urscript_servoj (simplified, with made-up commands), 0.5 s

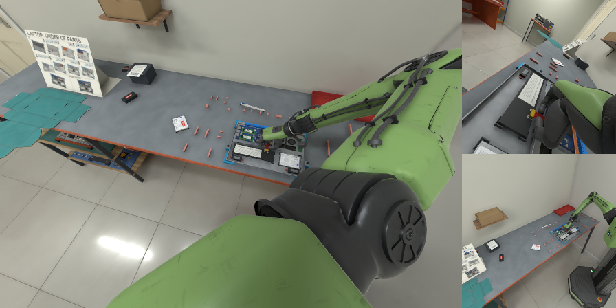R joints -55 100 101 14 67, 362 -391 18, 1 4 -100, 75 66 3, 2, tips 18 34 106, 18 58 108, 6 44 68, -10 41 61. Torso joints 694. Base. Camera 107 -36 634, 44 -27 -86, -53 -85 0
servoj([-0.9601, 1.7380, 1.7703, 0.2452, 1.1643])
rq_move(248)
set_thumb([0.018, 0.034, 0.106])
set_index([0.018, 0.058, 0.108])
set_middle([0.006, 0.044, 0.068])
set_ring([-0.010, 0.041, 0.061])
set_torso([0.694])
set_base([0.000, 0.000, 0.0000])

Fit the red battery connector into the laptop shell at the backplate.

servoj([-0.9600, 1.7411, 1.7680, 0.2472, 1.1668])
rq_move(255)
set_thumb([0.018, 0.035, 0.105])
set_index([0.018, 0.055, 0.107])
set_torso([0.691])
